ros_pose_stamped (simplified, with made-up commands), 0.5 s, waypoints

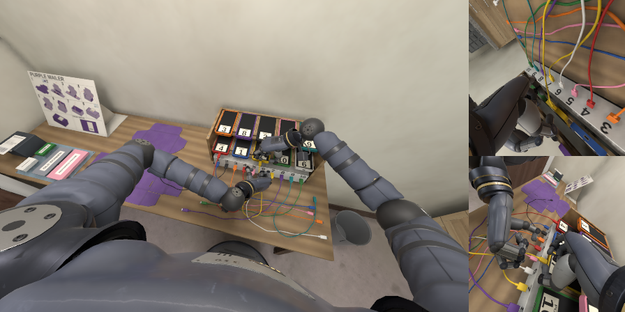R 497 -22 143, -8 5 -100, 2 100 5, 13, tips 17 27 106, 18 67 108, 6 43 74, -10 40 66, -22 39 60. L 463 -1 114, 96 13 -27, -1 91 42, 29, tips 16 -17 107, 16 -78 107, 7 -43 74, -10 -40 66, -21 -39 59. Base. Head 14 55. Camera 120 18 691, 56 14 -82, 24 -97 0
right_pose: {position: {x: 0.4968, y: -0.0222, z: 0.1428}, orientation: {x: -0.008, y: -0.999, z: -0.026, w: 0.039}}
right_gripper: {position: 0.0126}
right_thumb: {thumb_x: 0.0171, thumb_y: 0.0274, thumb_z: 0.1063}
right_index: {index_x: 0.0177, index_y: 0.0667, index_z: 0.1077}
right_middle: {middle_x: 0.0063, middle_y: 0.0433, middle_z: 0.0741}
right_ring: {ring_x: -0.0101, ring_y: 0.0399, ring_z: 0.0656}
right_little: {little_x: -0.0217, little_y: 0.0392, little_z: 0.0598}
left_pose: {position: {x: 0.4631, y: -0.0008, z: 0.1141}, orientation: {x: 0.125, y: 0.785, z: 0.176, w: 0.580}}
left_gripper: {position: 0.0289}
left_thumb: {thumb_x: 0.0160, thumb_y: -0.0166, thumb_z: 0.1067}
left_index: {index_x: 0.0164, index_y: -0.0777, index_z: 0.1072}
left_middle: {middle_x: 0.0066, middle_y: -0.0432, middle_z: 0.0741}
left_ring: {ring_x: -0.0100, ring_y: -0.0402, ring_z: 0.0661}
left_little: {little_x: -0.0211, little_y: -0.0390, little_z: 0.0592}
base: {forward: 0.0000, left: 0.0000, turn_left: 0.000}
head: {pan: 0.241, tilt: 0.960}

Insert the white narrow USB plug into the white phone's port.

right_pose: {position: {x: 0.4949, y: -0.0230, z: 0.1435}, orientation: {x: -0.008, y: -0.999, z: -0.025, w: 0.039}}
right_gripper: {position: 0.0131}
right_thumb: {thumb_x: 0.0177, thumb_y: 0.0271, thumb_z: 0.1063}
right_index: {index_x: 0.0177, index_y: 0.0665, index_z: 0.1076}
right_middle: {middle_x: 0.0063, middle_y: 0.0434, middle_z: 0.0735}
right_little: {little_x: -0.0213, little_y: 0.0388, little_z: 0.0595}
left_pose: {position: {x: 0.4630, y: -0.0011, z: 0.1143}, orientation: {x: 0.125, y: 0.785, z: 0.176, w: 0.580}}
left_thumb: {thumb_x: 0.0162, thumb_y: -0.0156, thumb_z: 0.1067}
left_index: {index_x: 0.0159, index_y: -0.0784, index_z: 0.1078}
left_middle: {middle_x: 0.0066, middle_y: -0.0430, middle_z: 0.0739}
left_ring: {ring_x: -0.0100, ring_y: -0.0402, ring_z: 0.0663}
left_little: {little_x: -0.0216, little_y: -0.0389, little_z: 0.0593}
head: {pan: 0.243, tilt: 0.959}
